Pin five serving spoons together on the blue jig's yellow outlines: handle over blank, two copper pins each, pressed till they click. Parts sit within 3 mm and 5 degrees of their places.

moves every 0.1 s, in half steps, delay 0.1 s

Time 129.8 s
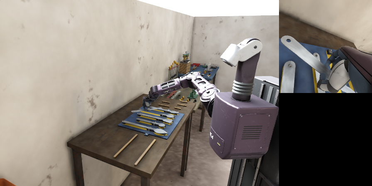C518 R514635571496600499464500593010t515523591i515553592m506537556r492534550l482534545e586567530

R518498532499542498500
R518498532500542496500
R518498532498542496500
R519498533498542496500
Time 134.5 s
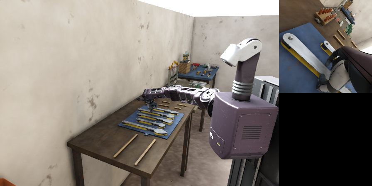C518 R526649592506600496545501589015t514519591i515556592m506537556r492535550l482534545e558586524

Rm500500505l500499503
R501496497r500500502l500499503
R501488497r500500502
R500478496
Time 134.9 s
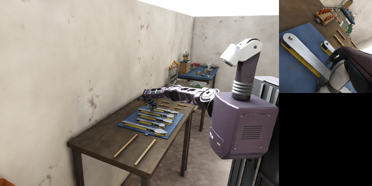C518 R526649592506600496545501589021t514516590i514562592m506537561r492535553l482533549e558586524

R502468495m500500501
R500468496r500499501
R501476497
R501490497
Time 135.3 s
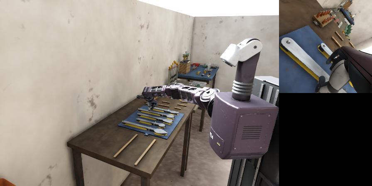C518 R526644592506600496545501589021t514516590i514562592m506537562r492535554l482532550e561583525

Rr500500501
hold
hold
R501494497e493492499
R501480497e493480499
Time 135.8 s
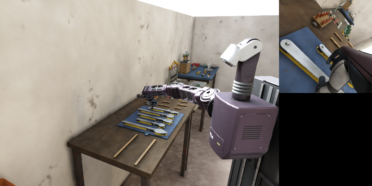C518 R526643592506600496545501589021t514516590i514562592m506537562r492534556l482532550e561583525

R501462497e495464498
R500448496e497454499
R500442496e500450500
R501444497e500454500
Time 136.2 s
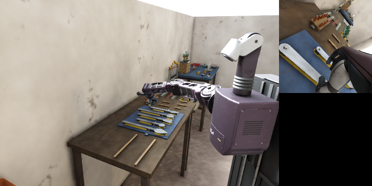C518 R526637592506600496545501589021t514516590i514562592m506537562r492534556l482532550e561576525

R503454497e497460499
R503470497e492466497
hold
hold
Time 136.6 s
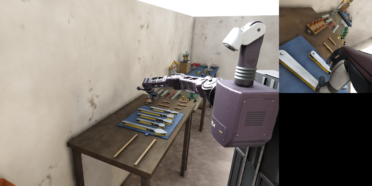C518 R526628592506600496545501589021t514516590i514562592m506537562r492534556l482532550e561567525

hold
hold
hold
hold
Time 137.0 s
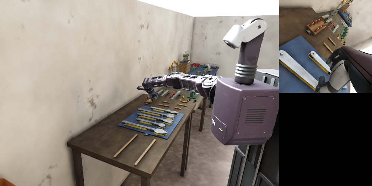C518 R526628592506600496545501589021t514516590i514562592m506537562r492534556l482532550e561567525

B499498500
B496493501
B493487502
B490482503
B487477503
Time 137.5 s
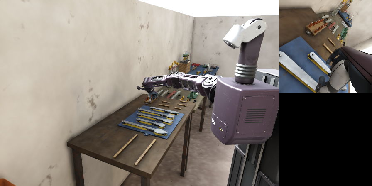C518 R527627594506600496545501589021t514516590i514562592m506537562r492534556l482532550e562567528

B483472503
R501498497 B480467504
B478463505
B476458506
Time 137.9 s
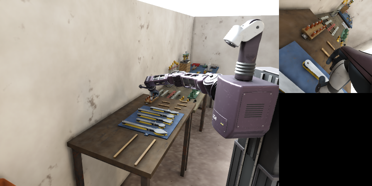C518 R531628605506600496544501590021t514516590i514562592m506537562r492534556l482532550e566567538

B474454506
B472450506
B470448506
B469444507
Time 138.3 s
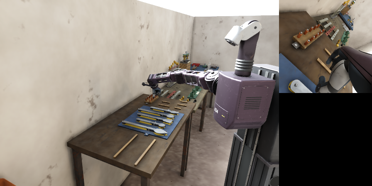C518 R537628623506600496542501591021t514516590i514562592m506537562r492534556l482532550e573567557

B467442508
B466440508
B465439508
B465438508
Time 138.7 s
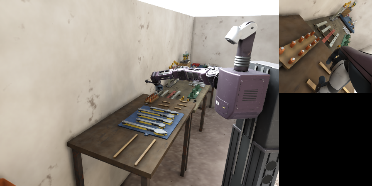C518 R545628645506600496540501591021t514516590i514562592m506537562r492534556l482532550e582567580

B464437508
B464437508
B464438508
B465439508
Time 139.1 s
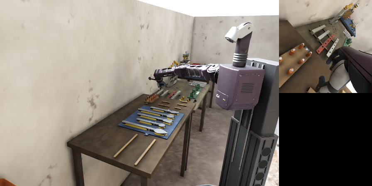C518 R552628670506600496538501592021t514516590i514562592m506537562r492534556l482532550e592567606

B466441508
B468442508
B469446507
B471448507
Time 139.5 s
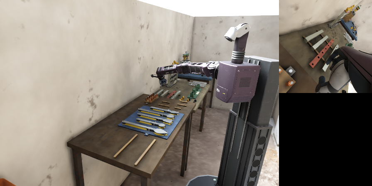C518 R559628695506600496536501593021t514516590i514562592m506537562r492534556l482532550e600567631

B472452506
B474455506
B476459505
B479463505
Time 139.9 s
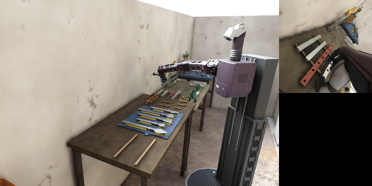C518 R564628715506600496534501594021t514516590i514562592m506537562r492534556l482532550e606567652

B482467504
B484472504
B487478503
B490484502
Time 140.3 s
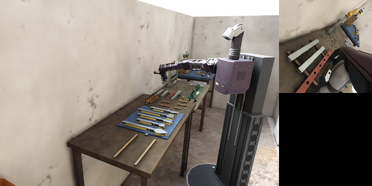C518 R568628728506600496533501594021t514516590i514562592m506537562r492534556l482532550e610567666

B494489501
B497494501
hold
hold
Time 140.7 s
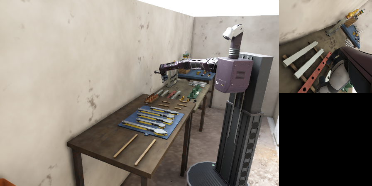C518 R569628734506600496533501594021t514516590i514562592m506537562r492534556l482532550e612567672

hold
hold
hold
Rt500500501i500501502m499500501
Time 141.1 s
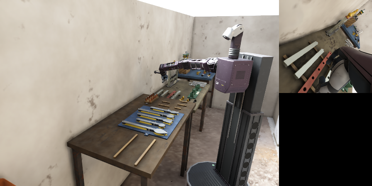C518 R569628733506600497533501594021t514516590i514562592m506537562r492534556l482532550e612567671

Rt501496507i500507508m499501511
Rt501486513i502517512m499513530
Rt500478511i503522509m500539539
Rt500479505i504515504m501543529
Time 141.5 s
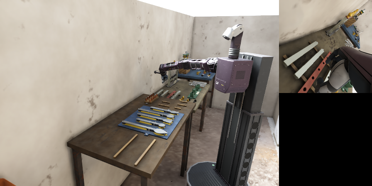C518 R569628733506600496533501594032t514511598i514572601m504538577r492534556l482532550e612567671

Rt499488501m501536511
Rt499494499i503503499m501521501
hold
Ri502502500
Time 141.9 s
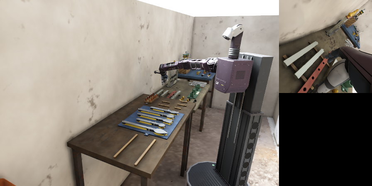C518 R569628733506600496533501594081t514490604i518587605m505585606r492534556l482532550e612567671

Rm500501500
hold
R500498496500498500500t500511501i500491501m500493500
R497498488500494500500t500517501i500485501m500488500
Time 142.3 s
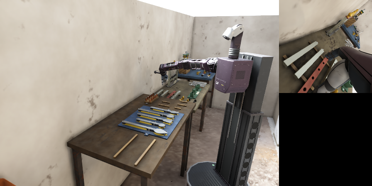C518 R569628733506600496533501594081t513489603i520589604m506590605r492534556l482532550e612567671

R493498479500486500500t499515501i500487500m500488500
R489500468500476500500t499513500i500489500m500488500
R482502458499468503500t500514500i500488500m500488500
R478502448499462503500t500513500i500488500m500488500
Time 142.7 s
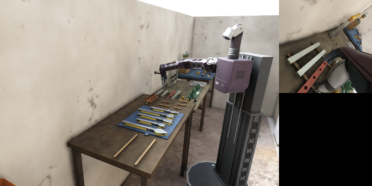C518 R567628730507600497524501597055t512507604i520573605m506576605r492534556l482532550e615565673

R477502445498460501500t500511500i500488500m500488500
R473500442498458501500t500508500i500495500m500488500
R474500444498458501500t500502500i500495500m500495500
R474502444499458503500i500498500m500497500
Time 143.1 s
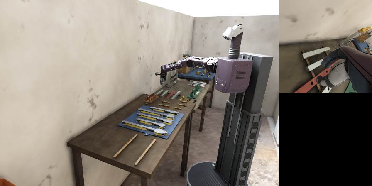C518 R562628720506600498498502600026t512521605i520559605m506560605r492534556l482532550e622561676

R474502444499456503500t501512497i499492499m500494498r500500499
R474502444498458501500t500501500i500499500m500499500r499500500
R475502446498458501500t501514496i499492498m499493498r500500499l501501499
R474502444496458502500t500496501i500502500m500501501r500500501l501500501
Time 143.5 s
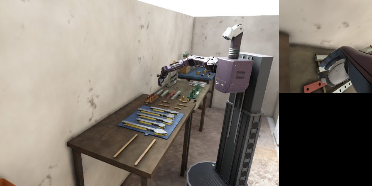C518 R557629710506600500469502595014t513528603i520553605m506555604r492534555l482532550e625559677

R474502444498456501500
R474502444498458501500l500500501
R475504446499458503500m500501500
R474502444499458503500
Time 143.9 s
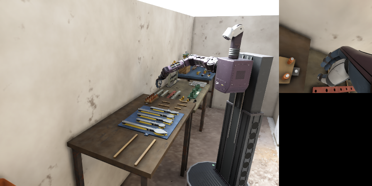C518 R552630699505600500443503582018t513525604i520555605m505555605r492534556l482533550e626558678

R475502446499456503500
R474502444498456501500
R474502444498458501500
R474502444498458501500
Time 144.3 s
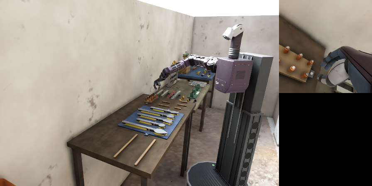C518 R547630688504600501422503562019t513524604i520555605m505555605r492534556l482533550e626558678

R472502444499458503500
R472502444499458503500
R474502444498458501500
R474502444498458501500
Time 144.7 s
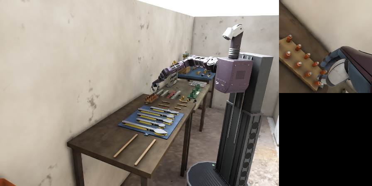C518 R542631678503600501407502538019t513524604i520555605m505555605r492534556l482533550e624560677

R475502446498458501500
R475502446499458503500
R475502446499456503500
R476502447499456503500
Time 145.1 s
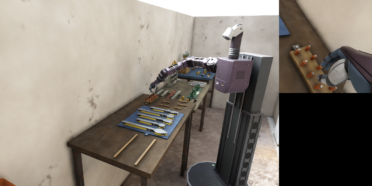C518 R537632667502600501400502510019t513524604i520555605m505555605r492534556l482533550e621562676

R477502451498458501500
R483502459498458501500
R486504467498458501500
R487506469499466503500
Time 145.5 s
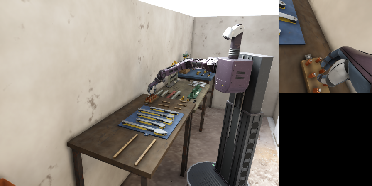C518 R532632658501600500402501481019t513524604i520555605m505555605r492534556l482533550e616565674

R485510465501476502500e477510488
R485518465500486500500e472510486
R488522472
R495516483
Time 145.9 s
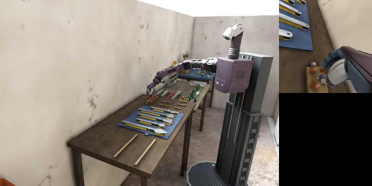C518 R529634652500600500407500463019t513524604i520555605m505555605r492534556l482533550e612568671

R499506494r500500499
hold
hold
R501500497
R501508497
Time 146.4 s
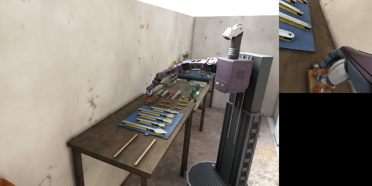C518 R528637650500600500407500463019t513524604i520555605m505555605r492534555l482533550e610569670

R499518498
R499524498
R499526498501502502500
R501520497
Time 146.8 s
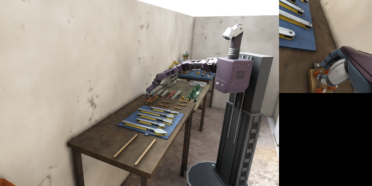C518 R528640650500600500407500463019t513524604i520555605m505555605r492534555l482533550e609570669

R501514497
R501506497
hold
hold
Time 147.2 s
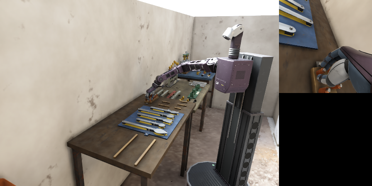C518 R528643650500600500407500464019t513524604i520555605m505555605r492534555l482533550e609572669

Rt500504500i500496500m500495500
hold
Rt500504500i500496500m500495500
R501498497t500504500i500496500m500495500
Rt500504500i500496500m500495500
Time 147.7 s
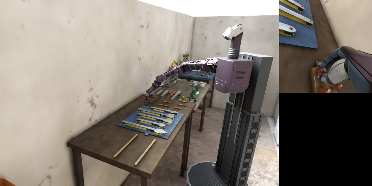C518 R528643650500600500407500464011t513528604i520551605m505550605r492534555l482533550e609572669

Rt500504500i500496500m500495500
Rt500499500i500501500
Rt500505498i500498499m500498498
Rt501511496i499496498m500497497r500500498l500500498
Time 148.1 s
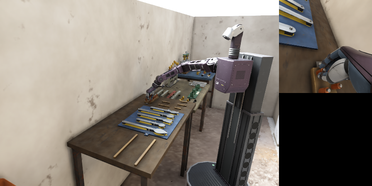C518 R528643650499600500407499464007t513528605i520549606m505546606r492534555l482533550e609572669

Ri499496499m500498498
R501496497t500508498r500500497l501500498
R501484497m499497499l501500498
R502468495i499495498r500500498
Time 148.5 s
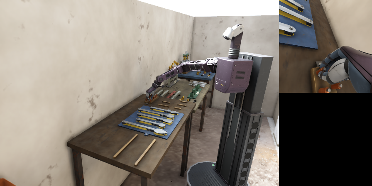C518 R528643650500600500407500464005t513531604i520550605m506547605r492534553l482533548e609572669

R502448484r500500498l500500498
R501438467
R499448435r500500498l500500498
R497468406
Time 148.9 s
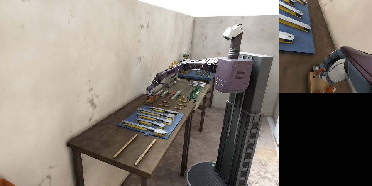C518 R528635647499600500407499464005t513530604i520549605m505546605r492534551l482533546e610568670

R497486386t501509497r500501498l500501498
R497494380t501510496i499495498m500496498
R498498382t501511496i499494498r500501498
R497500380l500501499
